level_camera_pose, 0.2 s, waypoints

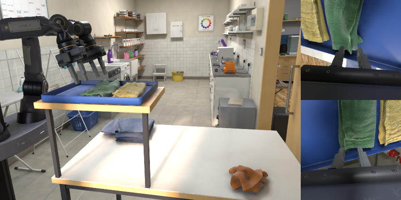R -284 167 948, 30 95 -7, 93 -31 -21, 30. L -243 175 1145, 33 94 -8, -92 34 21, 30. Base. Camera 1415, -1 27 96, 100 3 0
R429542487530595493593469479030 L439544536533594492408534521030 B500500500

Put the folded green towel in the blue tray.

R429542487529595493593470479030 L439547537534594492409535521037
